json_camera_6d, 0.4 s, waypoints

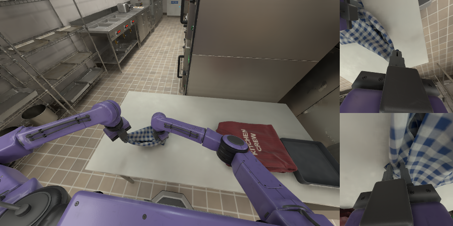R -55 175 731, 0 64 77, -63 -60 50, 24. L -226 130 568, 1 64 77, -67 57 -47, 2. Base. Head 8 50. Camera 691, 0 -64 -77
{"right": {"position": [-0.055, 0.175, 0.731], "rotation": [-0.780, 0.480, -0.402, -0.626, -0.599, 0.500], "gripper": 0.024}, "left": {"position": [-0.226, 0.130, 0.568], "rotation": [0.740, 0.513, -0.435, -0.673, 0.569, -0.473], "gripper": 0.002}, "base": [0.000, 0.000, 0.000], "head": [0.139, 0.871]}

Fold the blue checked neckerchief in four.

{"right": {"position": [-0.056, 0.173, 0.733], "rotation": [-0.780, 0.477, -0.405, -0.625, -0.601, 0.498], "gripper": 0.018}, "left": {"position": [-0.226, 0.130, 0.568], "rotation": [0.740, 0.513, -0.435, -0.673, 0.568, -0.474], "gripper": 0.000}, "base": [0.000, 0.000, 0.000], "head": [0.139, 0.871]}
